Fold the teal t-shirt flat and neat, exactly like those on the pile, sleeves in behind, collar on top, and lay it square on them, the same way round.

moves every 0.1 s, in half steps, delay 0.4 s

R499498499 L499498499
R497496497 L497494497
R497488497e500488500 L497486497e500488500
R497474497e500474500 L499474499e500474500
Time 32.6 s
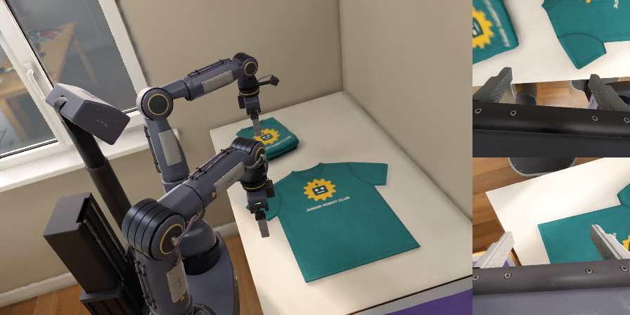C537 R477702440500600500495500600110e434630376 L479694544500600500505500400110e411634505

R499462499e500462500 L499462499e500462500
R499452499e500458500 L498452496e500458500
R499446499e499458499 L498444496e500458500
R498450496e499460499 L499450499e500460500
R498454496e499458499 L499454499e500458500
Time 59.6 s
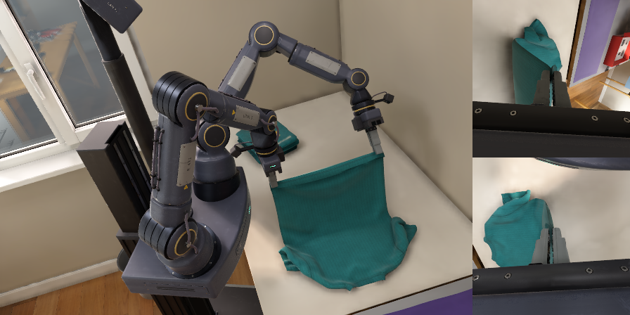C537 R487706476500600500480500598004e453594430 L569706493514576437516436425004e497623554

hold
hold
hold
L497496497
R498498496
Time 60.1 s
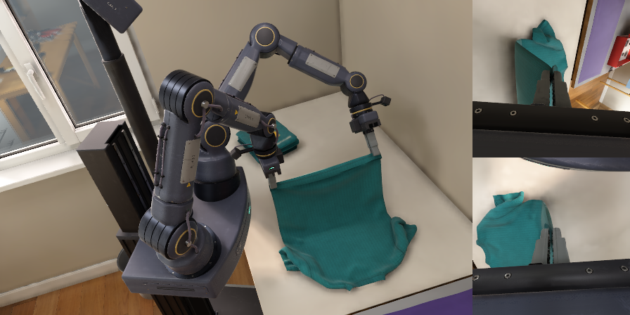C537 R486709479500600500479500598004e454595432 L568709496514577437516436425004e497624556

hold
hold
L499498499
hold
L498498496
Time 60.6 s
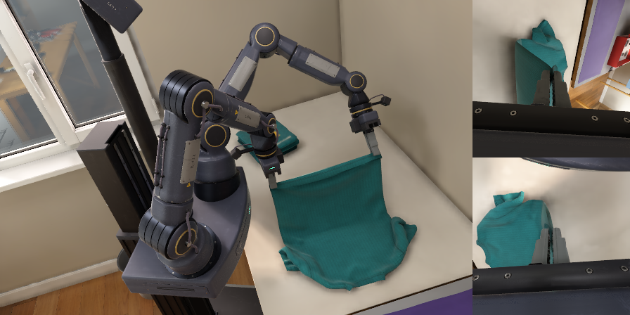C537 R486709479500600500479500598004e454595432 L568709496513577437516436425004e497624555

R498498496 B500501500
R498498493 L498498493 B499502501
R500500492 L500498492 B499503502
R498500490 L499498486 B499503502
R499498486 L502498483 B498504502
R500498482 L500498479500502500500 B498505503
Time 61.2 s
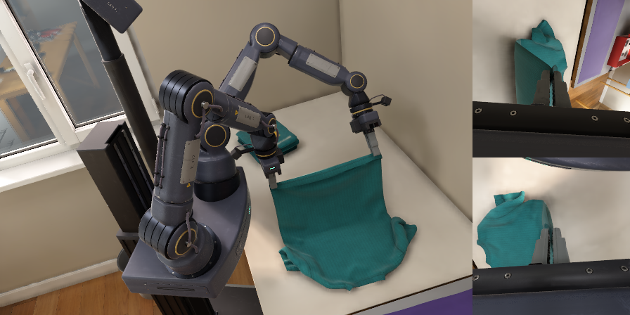C537 R486708478500600500479500598004e454595432 L568709496514577437516436425004e497624556

R500498482500502500500 L500496479 B498507504
R502500480 L501498474499502499500 B497508504
R502500477500502500500 L504500471 B496508504
R500498473499502499500 L504498466500502500500 B496509505
R501498472 L504496466501502499500 B496510506
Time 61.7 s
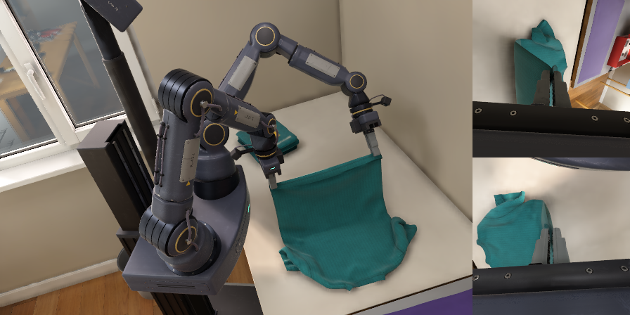C537 R486708478500600500479500598004e454594433 L568708496513577437516436425004e497624557

R503498470500504500500 L504496463500502500500 B496511506
R504500469 L504498463500502500500 B496511506
R504498466500504500500 L505498456500504500500 B495512506
R504498463 L506498454e520512483 B495513507
R504498463500504500500 L505498456499504499500 B495513508
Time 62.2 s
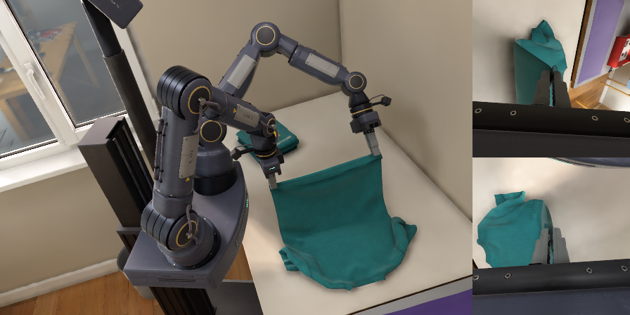C537 R486709478501600500479500598004e453593435 L568709496514577437516436425004e498625560

R504500463 L506498454 B495513508
R505500459500504500500 L506498449500504500500 B494515508
R504498460 L506496449 B494515508
R503498457499504499500 L506498449501504499500 B493515509
R503500457499504499500 L506498449 B494515509
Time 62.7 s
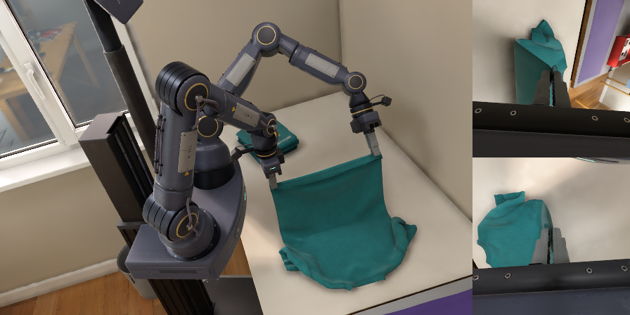C537 R486709478500600500479500598004e452592437 L569709495513576437516435425004e499627564

R505500456500504500500 L506498446499504499500 B494516508
R508500456500504500500 L508498446 B494517509
R505498456500504500500 L508498443500504500500 B493517509
R503498457 L506496446500504500500 B493516509
R503498455500504500500 L505498443500504500500 B493516509
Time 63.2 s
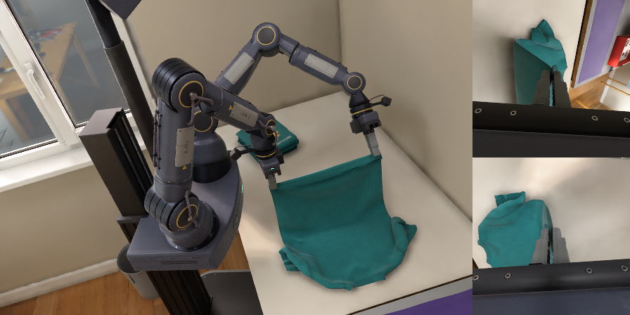C537 R486709478501600500480500598004e450591440 L568708495514577437516436425004e500628567

R505500453 L508498443 B493516509
R506500457499504499500 L507498447499504499500 B494516509
R506498457499504499500 L507498447 B494516509
R505498456500504500500 L507498444500504500500 B494516509
R503498457500504500500 L507498447 B494516509
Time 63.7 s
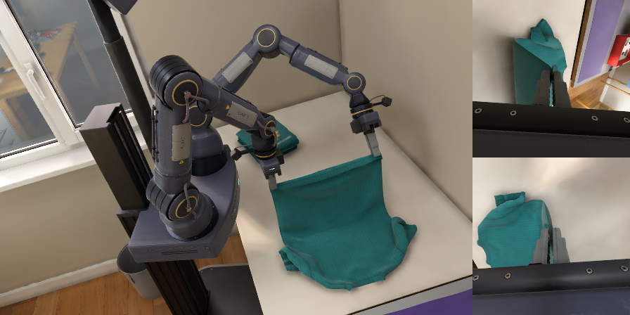C537 R486709478500600500480500598004e447591443 L568709495513577437516436425004e500631569

R503500457 L506498449501504499500 B494516509
R505500459499504499500 L507498450 B494515509
R505498461499504499500 L506498452499504499500 B494515508
R504498463500504500500 L506498452 B494514508
R504498463 L506498454499502499500 B494514507
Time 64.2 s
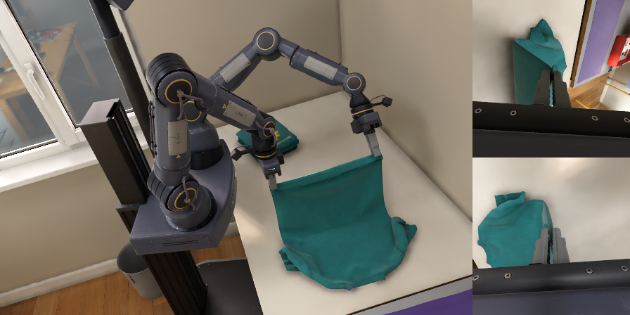C537 R486709478501600500479500598004e445591447 L569709495513577437516436425004e499634570

R502500464500504500500 L505498456500502500500 B494513507
R502500467 L505498459500504500500 B495513507
R504498469 L505498461 B496512507
R504498471499502501500 L504498463 B496511506
R503498473499504501500 L504498466499502499500 B496510506
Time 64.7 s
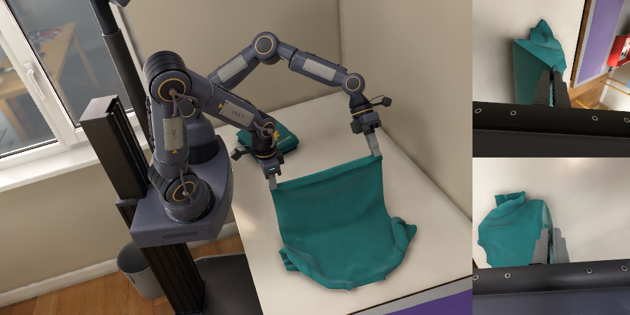C537 R486709478501600500480500598004e441591450 L568708494513577437516436425004e498638571

R501498474499504499500 L502498467 B496510506
R502498477 L501498472500502500500 B496509505
R500500479500502500500 L501498474500502500500 B497508504
R500500482 L502498477500502500500 B497507504
R502500483500502500500 L503498479 B497506503
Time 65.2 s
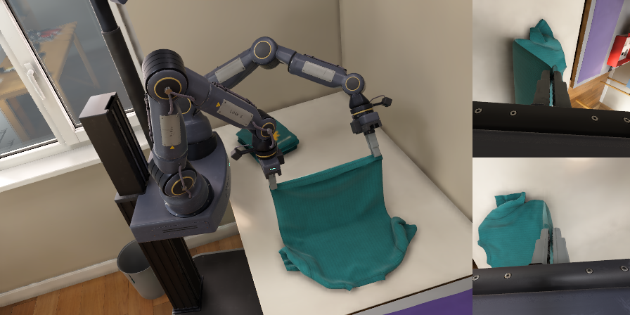C537 R486708478501600500480500598004e440591454 L569709494514576437516435425004e496642571

R501498487 L501498484 B498505503
R498498490 L499498489 B499504502
R498498493 L501498490500502500500 B499503502
R500498494 L500500492 B499503501
hold
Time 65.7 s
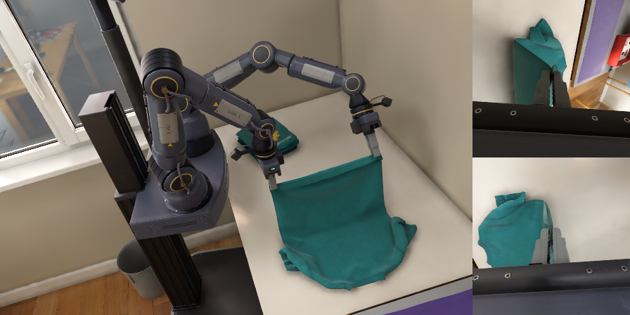C537 R486709478501600500480500598004e438591456 L568708494513577437516436425004e495644570

L497498500
R497500500
hold
hold
hold
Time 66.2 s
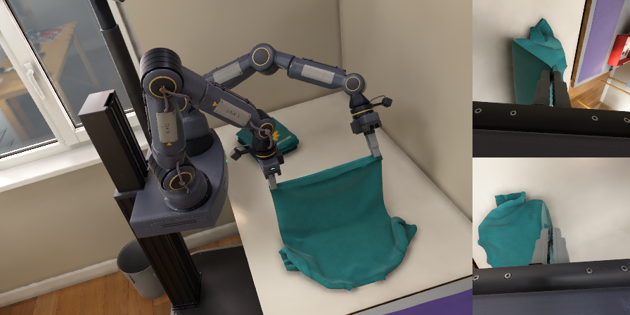C537 R486708478501600500480500598004e438591457 L568709494513577437515436425004e494646569

R496508513 L495508514
R493520526 L493520526
R492526533 L491526534
R491526534 L491526534
R491528534 L491526537
R492528536 L491528537
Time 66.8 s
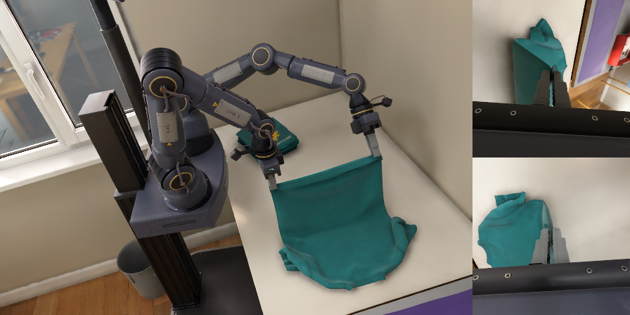C537 R486710479501600500480500598004e440591459 L568710496513577437515436425004e494645572

R491528537 L491528537
R489530539 L489530539
R489532539 L488530540
R489532539 L488532540
R491532540 L489532542
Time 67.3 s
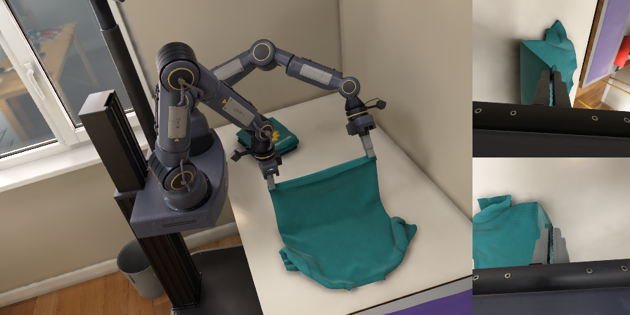C537 R484718488501600500480500598004e448593467 L566718505513577437515436425004e495646580

R491532540 L489532542
R489534542 L489534542
R489534542 L489534542
R489534542 L488534543500498500500
R489532542 L488534543
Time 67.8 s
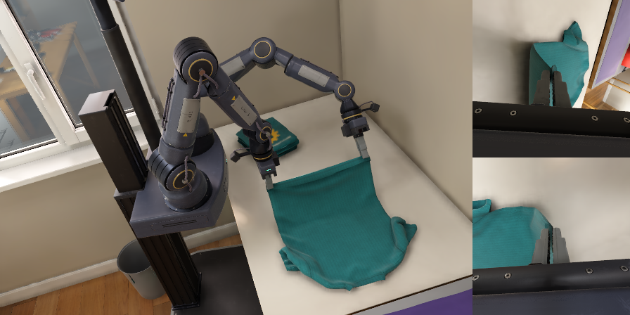C537 R482727499500600500480500598004e457597480 L564726516513577437515436425004e494648589

R489534542 L489534542
R489534542501498501500 L489534542
R489534542 L489534542
R489534539500500500500 L489532542
R489532539 L488532540
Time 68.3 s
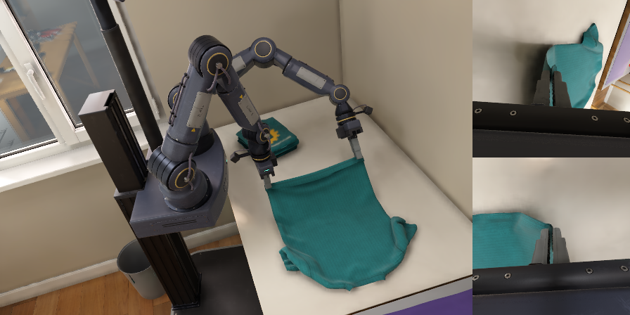C537 R479736510501600500480500598004e463603495 L561736527514577437516436425004e493652597

R488532540 L489532542
R489532539 L491532537
R491532537 L492530536
R492530536 L489530536
R491528534 L489528536
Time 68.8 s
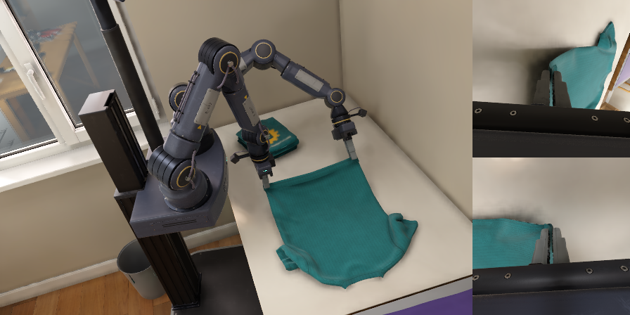C537 R477745521500600500479500598004e465611509 L559745538513577437516436425004e492657605

R491528534 L491528534
R492526533 L493526532
R492526530 L492526530
R492522527 L492522527
R494514516 L494512516
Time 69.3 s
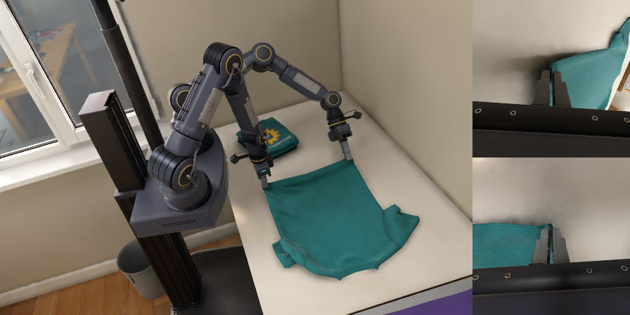C537 R475754531500600499479500598004e465619519 L557754548513576437516436425004e490663611

hold
hold
hold
R499498499500500500521 L499498499500500500521
hold
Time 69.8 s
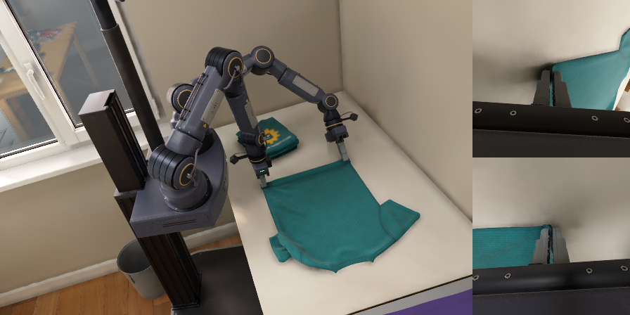C537 R473759538500600500479500598004e465624525 L555759555513576437516436425004e489666614

hold
hold
hold
hold
R499500499500500500525 L499502501500500500526
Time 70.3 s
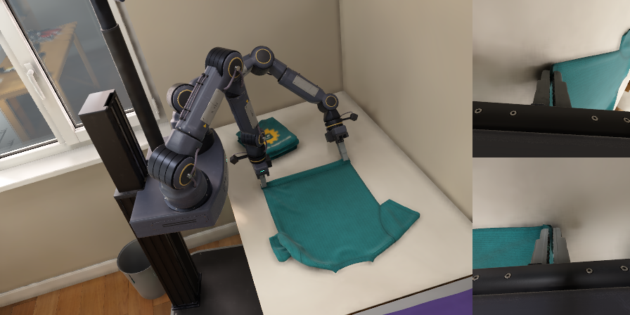C537 R473759537500600500479500598018e465624525 L555759555513577437516436425004e489666614

hold
L496510510
hold
hold
hold
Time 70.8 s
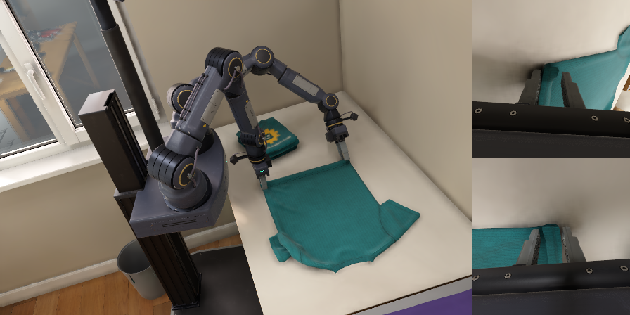C537 R473759537500600500479500598046e465624525 L556757553513575436516434426042e489666613

hold
hold
hold
R500498503
hold
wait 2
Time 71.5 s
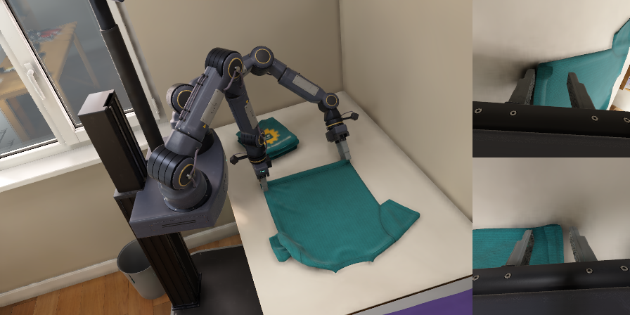C537 R473759537500600500479500598050e465624525 L556757553514574435515433427046e489667614

R499486501 L494504522514500502500
R499472501 L493492526521500503500
R497464503 L493476523523498504500
R496460502 L495460512523500504500
R497458500 L496456510523500504500
R499460499 L495458509520500505500
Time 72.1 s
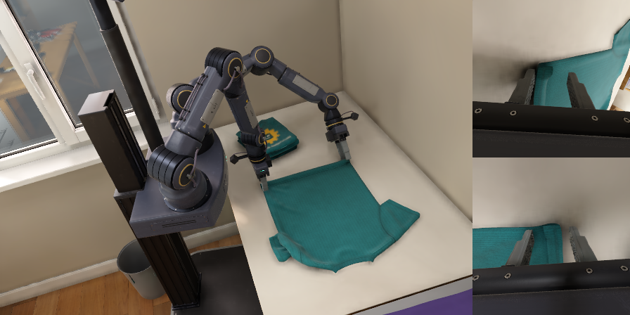C537 R474757538500600500479500598050e464621524 L556757555513578438516437424050e489663613

R497460500 L495458512520500505500
R497462500 L495460512520500505500
R497462500 L496462510520500505500
R497468500 L496466507519500503500
R497480500 L497478503
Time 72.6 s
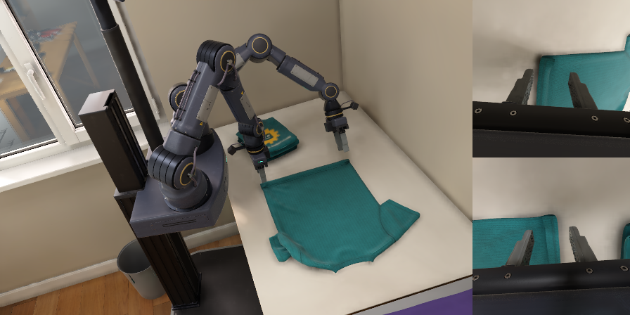C537 R473747538500600500479500598050e460613518 L555747559510588454519453414050e489647605

hold
hold
hold
hold
hold
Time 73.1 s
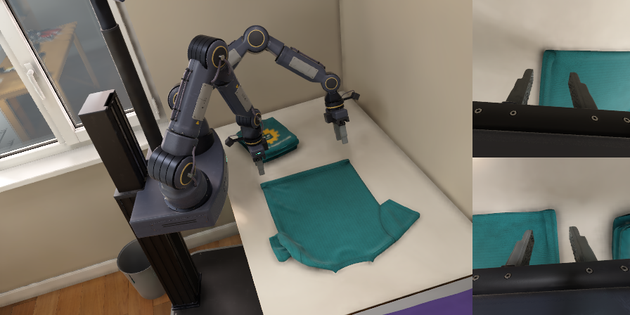C537 R473740539500600500479500598050e457608514 L554740561508594466520466408050e488639599

hold
R498500496
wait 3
R508502494500500500497 L492502488504500501496
R518506489503500500500 L486504477509500502493
R523508486 L483506468511500502500e505494470
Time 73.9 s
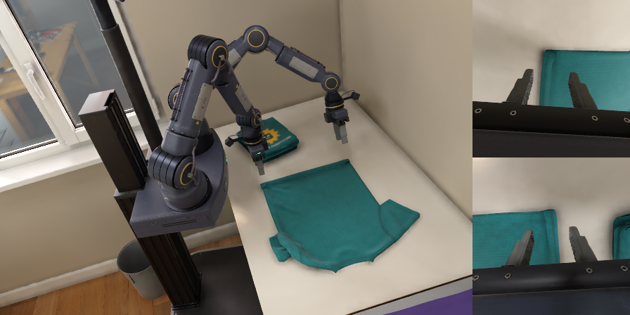C537 R473740539500600500479500598050e457608514 L554740561507594466520465408050e488639599

R522508487 L483508468511500502500
R523510489 L484510470511500502500
R523512489500500500487 L483512471511500502491
R523514489503500500500 L483514471513502504500
R521514489503500500495 L484514473514500502495
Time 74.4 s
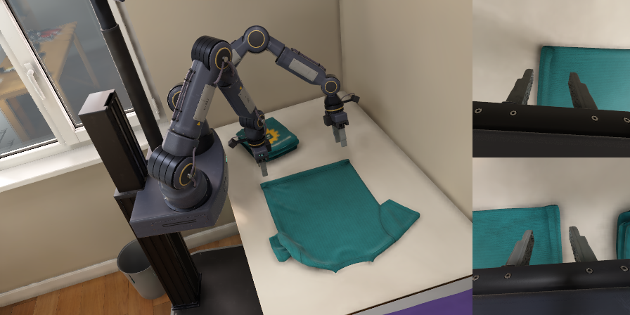C537 R477741537500600501479499598047e461610512 L552741556506596472520471406047e489637594

R518516489 L486514474514500502500
R516518491500500500495 L486516477514500502495
R516520491 L488518481514500502500
R514520491503500500495 L489520482513500504495
R511520494 L489522485513500504500
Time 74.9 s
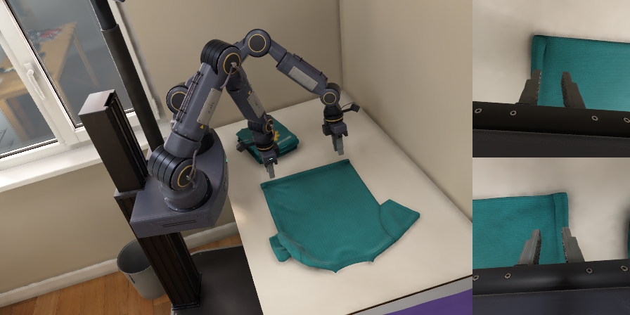C537 R484745534499600502479498598029e467613510 L548745549504599483521483404029e491637582

R510520495503500500496 L492520488514500502496
R507522495 L494520492513500501500
R504522496 L494520495511500502500
R500522497 L494522497509500502500
R500522497 L497522497507500501500
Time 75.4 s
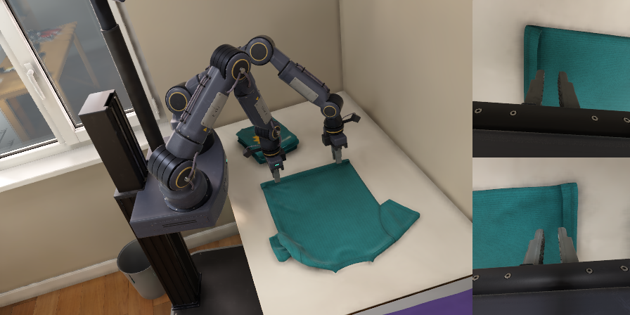C537 R488750532499600503479497598015e473618509 L546751544501600495521495402015e492640571

R499524499 L497524500
R499524499500500500497 L499524499500500500497
R499526499 L499526499500500500497
R499524499501500499497 L499522499
R499514499501500499497 L499512499
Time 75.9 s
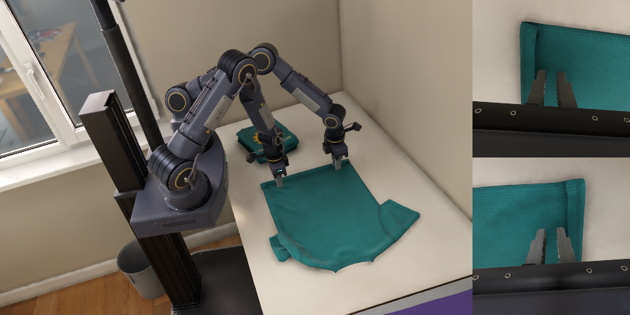C537 R489757531499600504479496598015e476623511 L545757543499600504521504402015e494644565

hold
hold
L497502500
hold
hold
